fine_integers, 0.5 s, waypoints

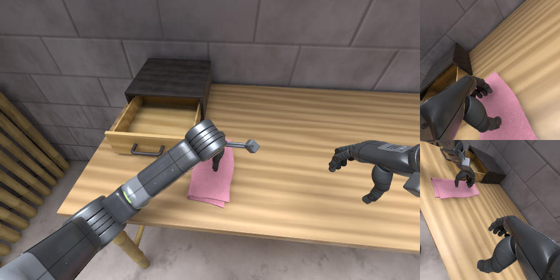R 378 -279 162, 0 0 -100, 88 47 0, 73, tips 15 3 124, 21 90 125, 4 91 125, -12 91 122, -27 91 109. L 506 27 48, 2 0 -100, -100 3 -2, 60, tips 15 -9 124, 21 -84 126, 4 -85 125, -12 -85 121, -28 -87 109. Base. Head 6 43. Camera 105 6 556, 68 7 -73, 10 -100 -1
37806,-27858,16177,16109,26967,-68,7250,1493,302,12425,2106,9027,12531,393,9078,12501,-1220,9087,12165,-2691,9063,10866,50631,2717,4779,-21756,22482,-183,5990,1506,-938,12399,2088,-8406,12555,381,-8450,12503,-1246,-8463,12149,-2785,-8739,10912,0,0,0,984,7507

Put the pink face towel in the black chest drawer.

37794,-27872,16178,16105,26961,-68,7269,1505,390,12424,2101,9109,12522,397,9097,12502,-1214,9176,12154,-2719,9259,10851,50503,3188,2121,-21757,22481,-186,5943,1516,-993,12400,2083,-8342,12548,384,-8468,12506,-1243,-8420,12148,-2794,-8732,10915,1,6,0,1006,7512
